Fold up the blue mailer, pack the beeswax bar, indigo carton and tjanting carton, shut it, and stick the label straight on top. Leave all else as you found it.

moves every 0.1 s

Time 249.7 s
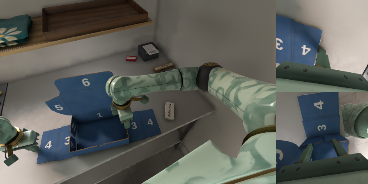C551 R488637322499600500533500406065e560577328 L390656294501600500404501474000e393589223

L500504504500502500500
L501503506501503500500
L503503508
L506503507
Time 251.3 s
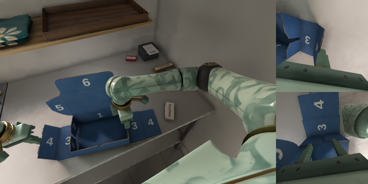C551 R488637321500600500533500406065e560577328 L403643299529595513408531477000e392588219

L518518505498500507500
L507527502496500514500
R500500500500500500500 L500501501500500500510
L501501501500500500505
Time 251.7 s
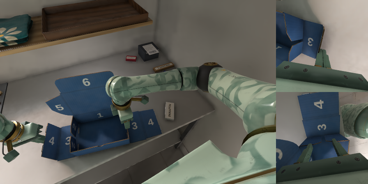C551 R488637321500600500533500406066e560576328 L407645299526596512407529477000e393589221

hold
hold
hold
R500507500501500500500
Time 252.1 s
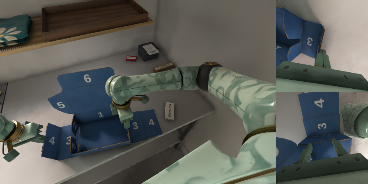C551 R488637321499600500533500406067e560576328 L407645300526596512407529477000e393589220

R500510501503500501491
R501511500
R501510500501500500492 L500500500
R502511500 L500498500501501495500
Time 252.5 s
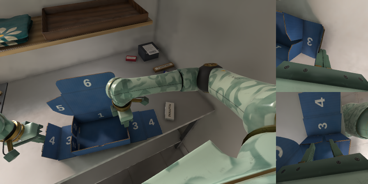C551 R487638321498600503533503406048e560577328 L407645300527596512407529477000e393589221

R501510500 L500496500502501491500
L500497500502501493500
hold
hold
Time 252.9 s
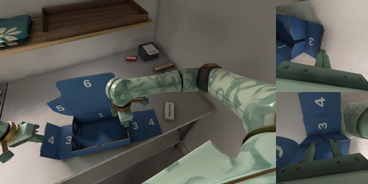C551 R487638321498600504533504406048e560577328 L407643300535593514410537479000e393589220

R502510500 L509500502500500496500
R502511500 L516502504501500493500
L515509504501500496500
L506517502499500502500
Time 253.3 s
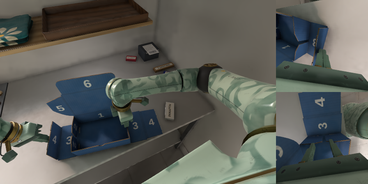C551 R487638322498600504533504406047e560577328 L411644301540590515412542479000e394590221

L500520500497500509500
L498519500496500514500
L499516501494501517500
L500515501491501517500
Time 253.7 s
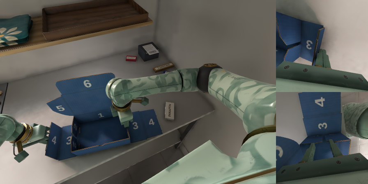C551 R487638322498600504533504406047e560577328 L410651300527596511407529478000e397592223

L500512502492501516500
L501510502494500515500
L505507502497500511500
L508504502499500506500
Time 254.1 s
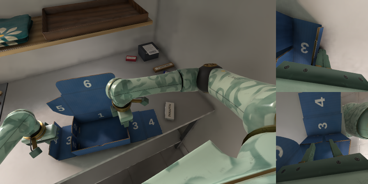C551 R487638322498600504533504406047e560577328 L410656301504600501403504477000e399592229

L508498503
L507492502501500498500
L508485503504500493500
L510480503508500489500
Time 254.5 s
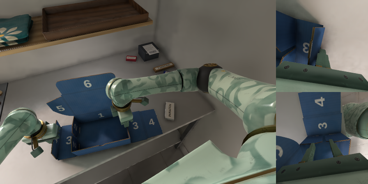C551 R488638322498600504533504406047e560577328 L412652301505600503403506477000e399591228

L514476505508500486500
R502511500 L519475505506500483500
L524476507504500482500
L527479508504500482508
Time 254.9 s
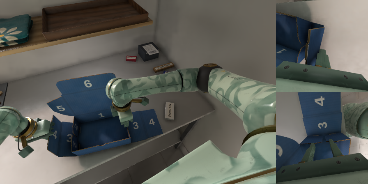C551 R487638322498600504533504406048e560577328 L418642302526596512407528477000e395590224

L525484507504501483500
L520489506504500483523
L519494505504500484500
L520499506504500486518e510511498
